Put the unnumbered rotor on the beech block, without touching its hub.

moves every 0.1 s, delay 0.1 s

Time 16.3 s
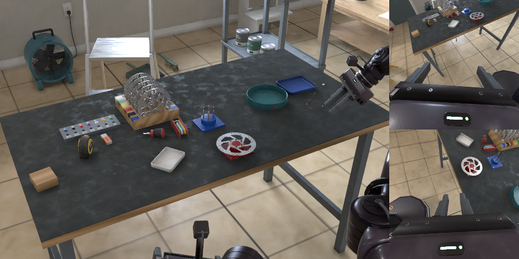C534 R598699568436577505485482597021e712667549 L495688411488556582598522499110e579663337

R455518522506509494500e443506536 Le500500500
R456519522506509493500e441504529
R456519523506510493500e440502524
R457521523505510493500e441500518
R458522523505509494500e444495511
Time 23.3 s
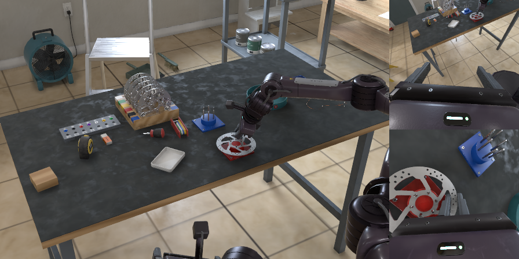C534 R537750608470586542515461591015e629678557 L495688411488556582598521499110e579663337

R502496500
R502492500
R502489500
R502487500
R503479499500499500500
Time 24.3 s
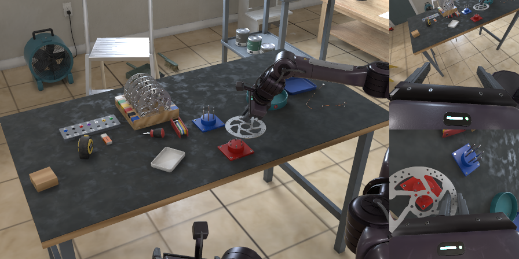C534 R548729608465585539504460592015e644669564 L495688411488556582598521499110e579663337

R532493499499495500500
R522497499499497500500
R511499498
R504500499
hold
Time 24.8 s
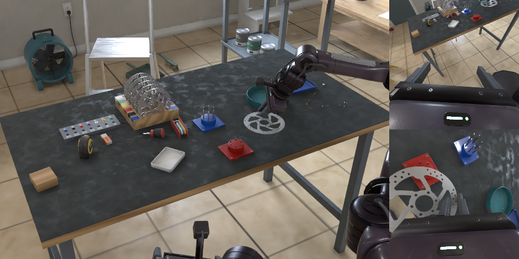C534 R558727607463586536499461592015e656669566 L495688411488556582598521499110e579663337

hold
hold
hold
hold
hold
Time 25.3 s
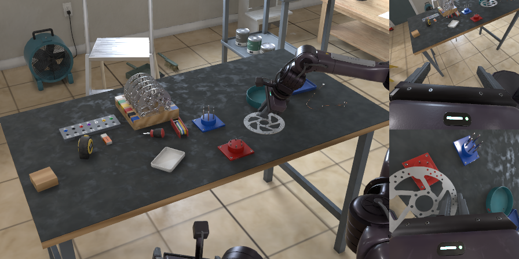C534 R558727607463586536499461592015e656669566 L495688411488556582598521499110e579663337

hold
B503501503
B510503507
B517505512
B523506517
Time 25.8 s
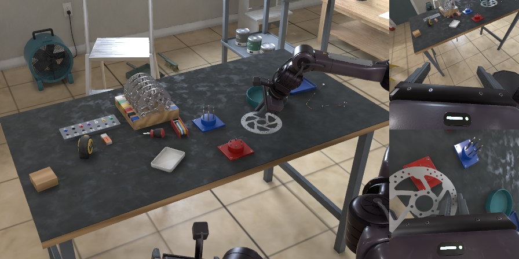C534 R551727607462585536498461592015e649669568 L492688410486556582598522501110e577663337

B529508522
B535510526
B540512530
B544514533
B547515536
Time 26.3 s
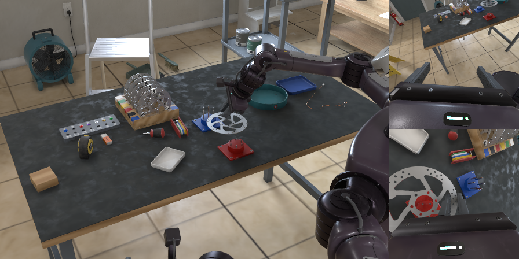C534 R515727607459586531488461591015e617669578 L477688405478556580597522512110e570663341

B551516538
B553516540
B555517541
B555517542
B555517542
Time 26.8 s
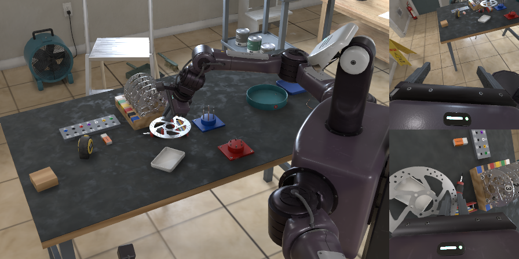C534 R463728599455586525474461588015e568669587 L456688394466556576594521526110e558663345

B555517541
B553517539
B550516538
B547514536
B543513532
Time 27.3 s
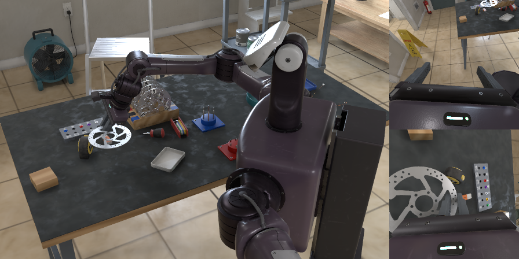C534 R413728584452586518461461583015e520669587 L438688380455556570589521540110e546663347

B538512528
B533510525
B527508521
B521506516
B515504511
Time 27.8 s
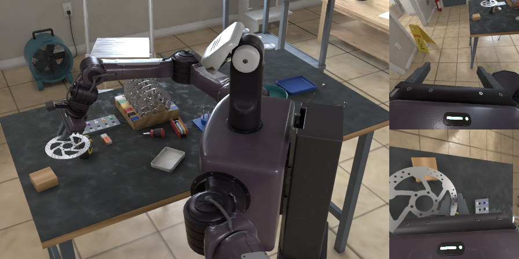C534 R385727571450586513454461579015e491669584 L428688370449556566585521548110e539663347

B508502506
hold
hold
hold
hold
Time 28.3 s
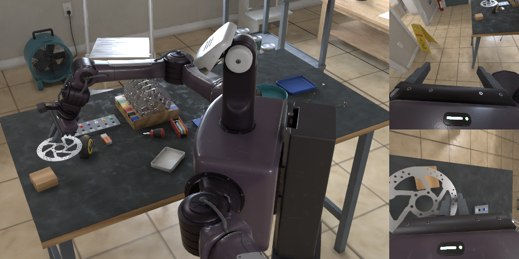C534 R383727570450586513453461579015e488669584 L428688369448555565584522549110e538663347

hold
hold
hold
hold
R502498501
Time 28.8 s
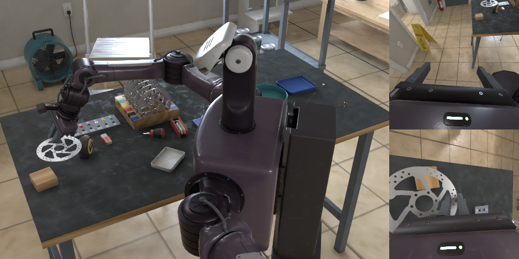C534 R382727570450586513453461579015e487669584 L427688369448556565585521549110e538663347

hold
hold
hold
hold
hold
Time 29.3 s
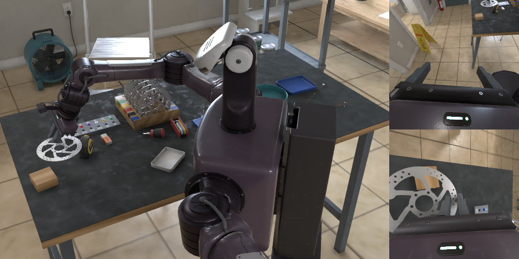C534 R382727570450586513453461579015e487669584 L427688369448556565584521549110e538663347

hold
hold
hold
hold
hold
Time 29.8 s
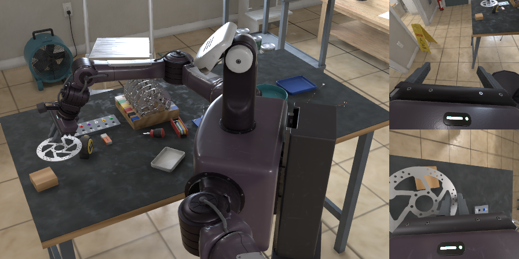C534 R382727570450586513453461579015e487669584 L427688369448556565585521549110e538663347

hold
hold
hold
hold
hold
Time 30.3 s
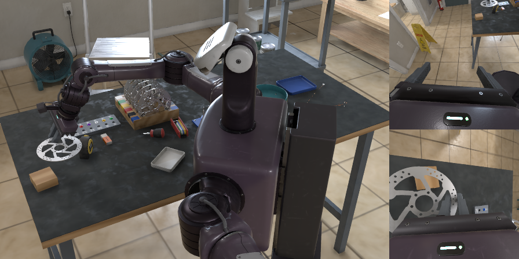C534 R382727570450586513453461579015e487669584 L427688369448556565584521549110e538663347

hold
hold
R494503497
R485507494
R475515490
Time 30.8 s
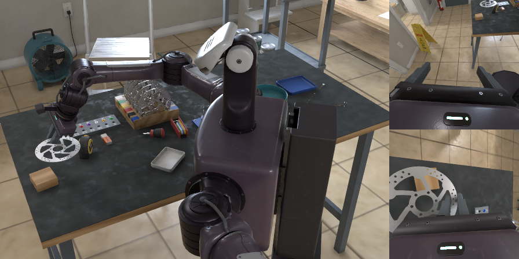C534 R379729568450586513453461579015e484670581 L427688369448556565584522549110e538663347

R470522487500501500500
R475531489
R483535493
R493532497
R499524500
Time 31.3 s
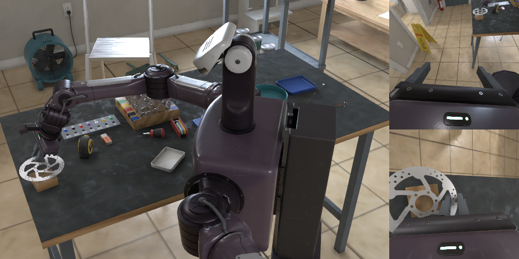C534 R367745564451586513453461579015e474676570 L427688369448556565585521549110e538663347

R501515501
R502509500
hold
hold
hold
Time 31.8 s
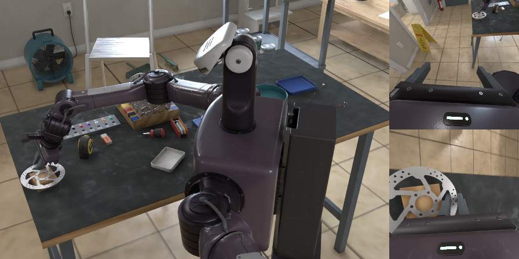C534 R367750564450586513454461579015e474678569 L427688369448556565584521549110e538663347

R502500501
hold
hold
hold
hold
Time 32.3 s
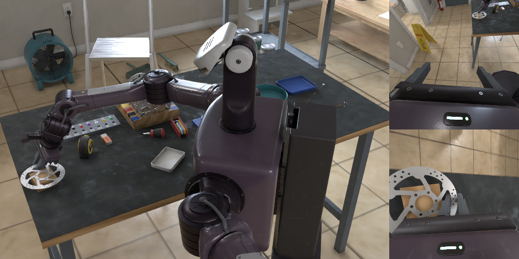C534 R367750564450586513454461579015e474678569 L427688369448556565584521549110e538663347

hold
hold
R501500501500500500510
R501500501500500500506
hold
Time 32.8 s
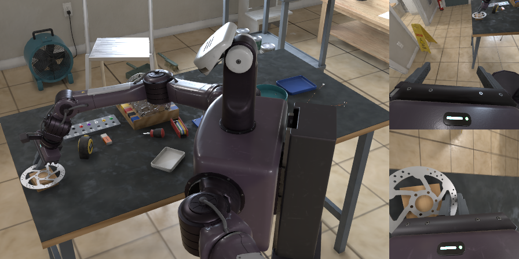C534 R367750564450586513453461579015e474678569 L427688369448556565584521549110e538663347

hold
hold
hold
hold
R503496499
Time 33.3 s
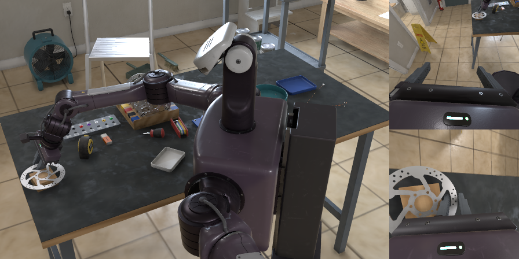C534 R367750564450586513453461579021e474678569 L427688369448556565585521549110e538663347

R506492499
R508487499
R509484499
R513478497
R519470496
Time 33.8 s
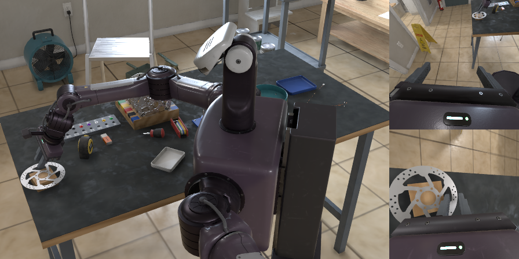C534 R371743562450586513454461579021e477675574 L427688369448556565585521549110e538663347

R522464496
R523462496
R519468496
R514477497
R508487498
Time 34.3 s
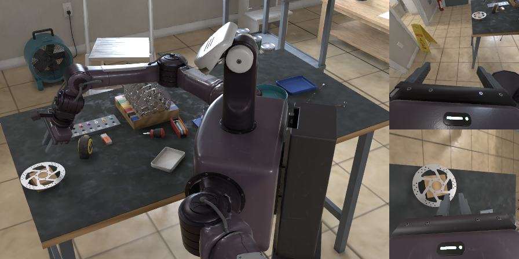C534 R381726560450586513454461579021e483669580 L427688369448556565584522549110e538663347

L501499501
hold
R501499501
hold
hold
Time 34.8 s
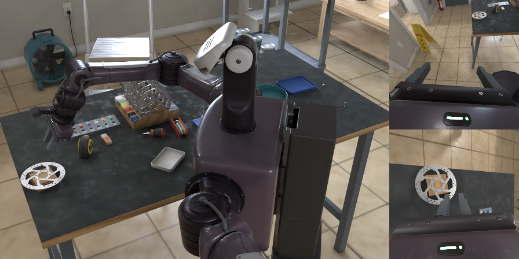C534 R382725560450586513453461579021e483668580 L427688369448556565585521549110e538663347

hold
hold
hold
hold
hold
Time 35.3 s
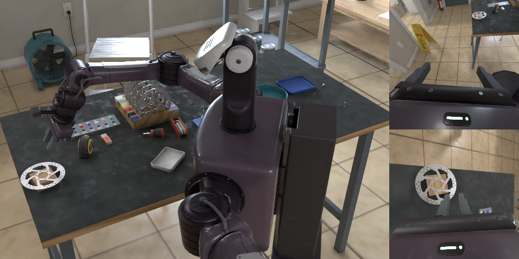C534 R381725560450586513453461579021e483668580 L427688369448556565584521549110e538663347

hold
hold
hold
hold
hold
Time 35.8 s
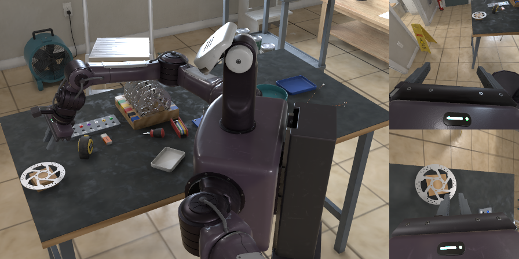C534 R381725560450586513453461579021e483668580 L427688369448556565584521549110e538663347

hold
hold
hold
hold
hold
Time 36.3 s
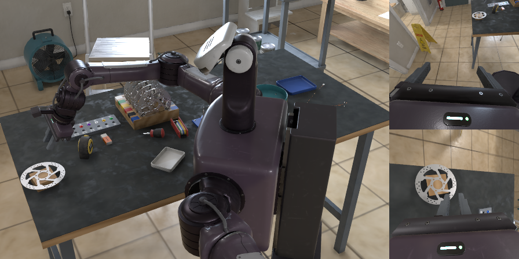C534 R381725560450586513453461579021e483668580 L427688369448556565584521549110e538663347

hold
hold
hold
hold
hold
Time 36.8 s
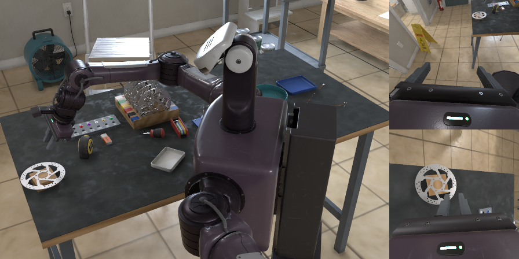C534 R381725560450586513453461579021e483668580 L427688369448556565584521549110e538663347

hold
hold
hold
hold
hold
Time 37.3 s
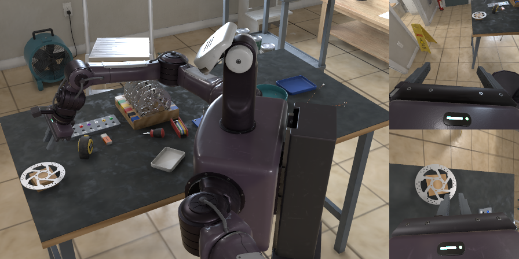C534 R381725560450586513453461579021e483668580 L427688369448556565584521549110e538663347

hold
hold
hold
hold
hold
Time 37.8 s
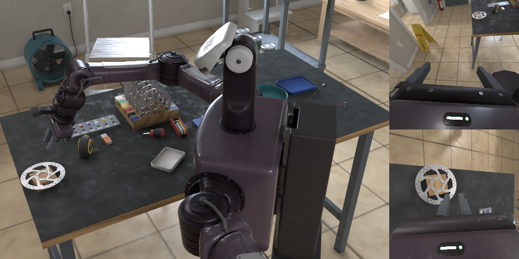C534 R381725560450586513453461579021e483668580 L427688369448556565584521549110e538663347

done
